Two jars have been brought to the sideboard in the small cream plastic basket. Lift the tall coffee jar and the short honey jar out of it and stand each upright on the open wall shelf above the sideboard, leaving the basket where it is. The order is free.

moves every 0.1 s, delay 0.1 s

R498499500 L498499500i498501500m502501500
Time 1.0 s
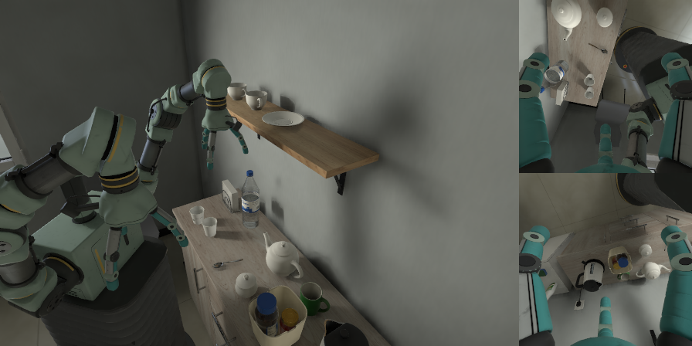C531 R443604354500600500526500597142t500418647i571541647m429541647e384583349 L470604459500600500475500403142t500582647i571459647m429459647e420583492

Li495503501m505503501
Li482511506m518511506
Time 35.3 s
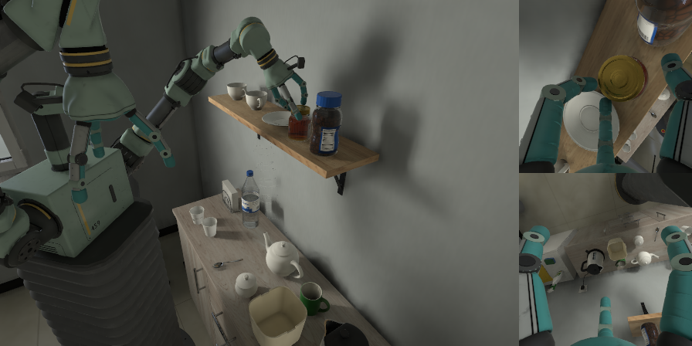C531 R443558354500600500525500597142t500418647i571541647m429541647e383537349 L530569471556583503494508401066t500581646i518490646m482490647e443554500

L471470497i501499501
L461476492
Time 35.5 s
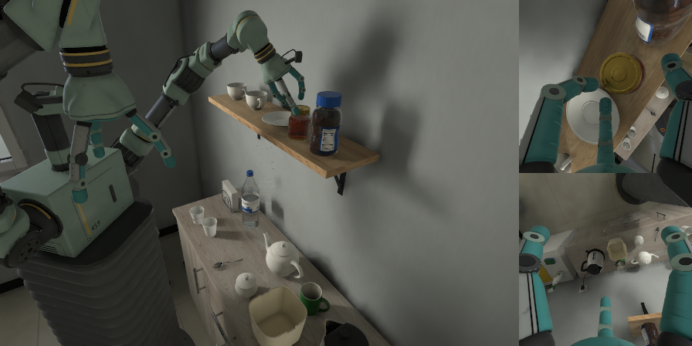C531 R443558354500600500525500597142t500418647i571541647m429541647e383537349 L528564471556583503494508401065t500581646i517491645m482490647e441552498

L455486489
L455493489
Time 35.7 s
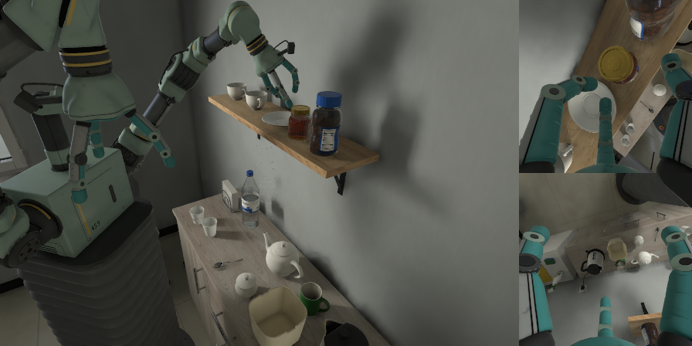C531 R443558354500600500525500597142t500418647i571541647m429541647e383537349 L522559470557582503494508401066t500581646i518490646m482490647e437549499

L462498490
L472500493
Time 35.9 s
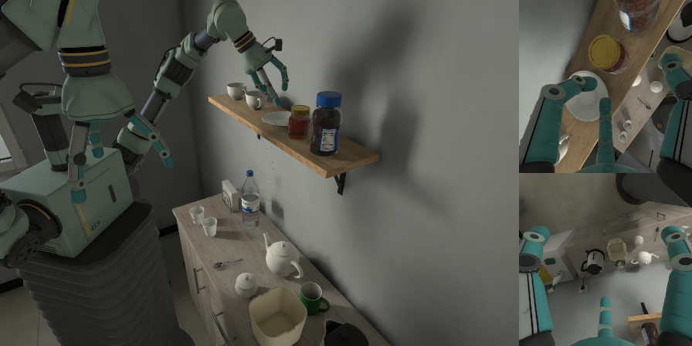C531 R443558354500600500525500597142t500418647i571541647m429541647e383537349 L513558467557582503494508401066t500581646i518490646m482490647e432546503

L482500495
L491499497
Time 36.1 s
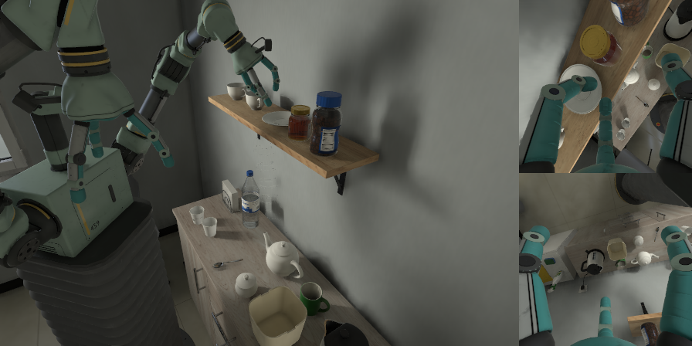C531 R443558354500600500525500597142t500418647i571541647m429541647e383537349 L507558466557582503494508401066t500581646i518490646m482490647e429545505

hold
hold
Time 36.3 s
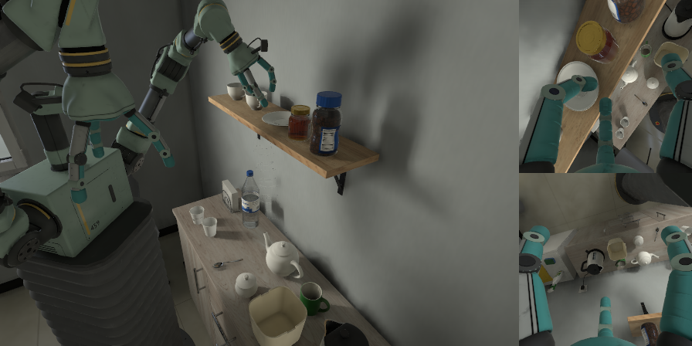C531 R443558354500600500525500597142t500418647i571541647m429541647e384537349 L506558465557582503494508401066t500581646i518490646m482490647e429545506

hold
hold
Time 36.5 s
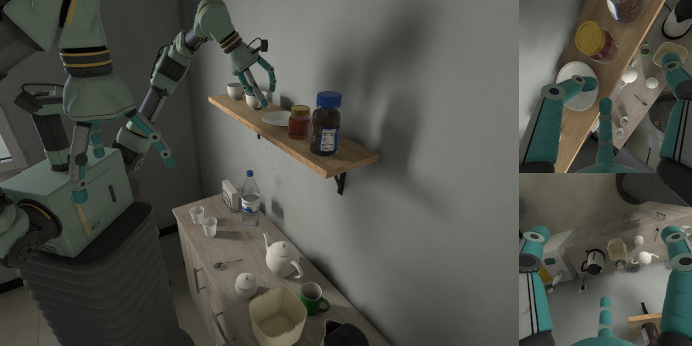C531 R443558354500600500525500597142t500418647i571541647m429541647e384537349 L506558465556583503494508401066t500581646i518490646m482490647e428545506

hold
hold
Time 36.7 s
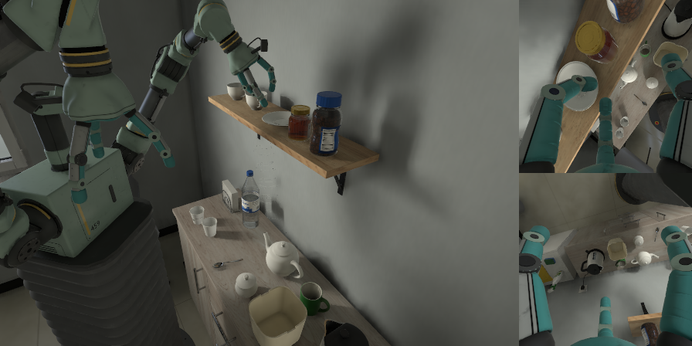C531 R443558354500600500525500597142t500418647i571541647m429541647e383537349 L506558465556583503494508401066t500581646i518490646m482490647e428544506

hold
hold
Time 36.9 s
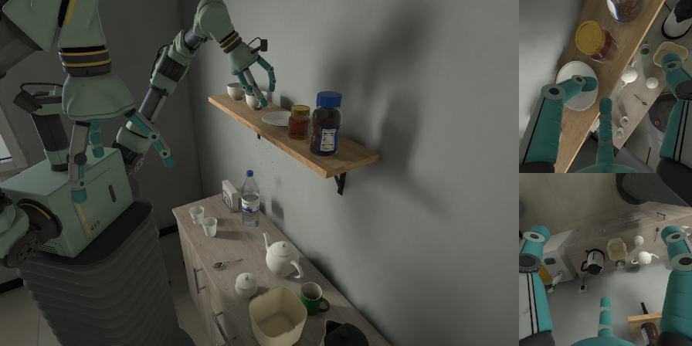C531 R443558354500600500525500597142t500418647i571541647m429541647e383537349 L506558465556583503494508401066t500581646i518490646m482490647e428545506

hold
hold
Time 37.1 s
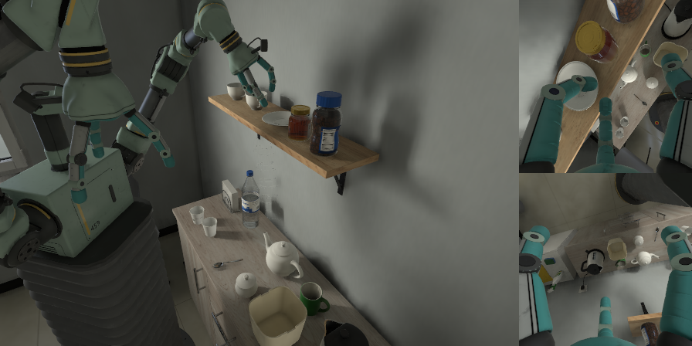C531 R443558354500600500525500597142t500418647i571541647m429541647e383537349 L506558465556583503494508401066t500581646i518490646m482490647e428545506

hold
hold
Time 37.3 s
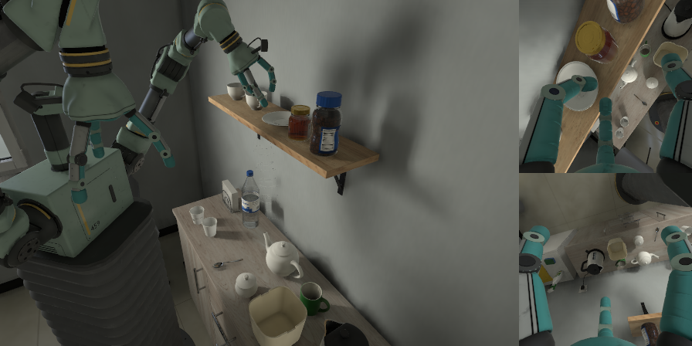C531 R443558354500600500525500597142t500418647i571541647m429541647e384537349 L506558465556583503494508401066t500581646i518490646m482490647e428545506

hold
hold
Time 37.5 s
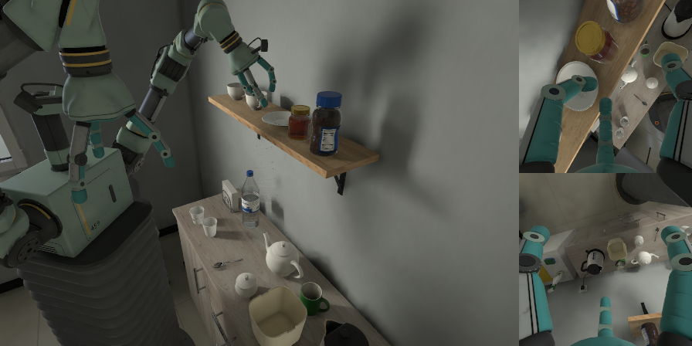C531 R443558354500600500525500597142t500418647i571541647m429541647e384537349 L506558465556583503494508401066t500581646i518490646m482490647e428545506

done
